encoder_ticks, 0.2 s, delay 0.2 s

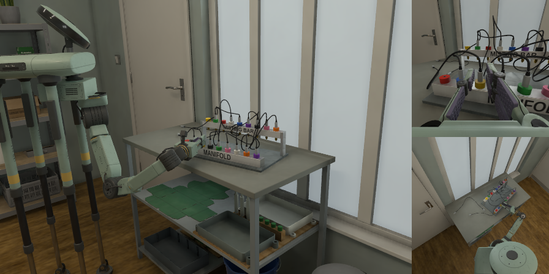R joints 63 29 -27 99 -71 90 -55, 717 -130 883, 49 87 5, 87 -49 1, 24. Torso joints 575. Base. Camera 706 -1586 1313, 3 96 -27, 100 -4 -4
2769,2381,1745,3177,1235,3068,1417,24,575,0,0,2048

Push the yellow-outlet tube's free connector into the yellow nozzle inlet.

2796,2496,1765,3211,1261,3075,1602,24,575,0,0,2048
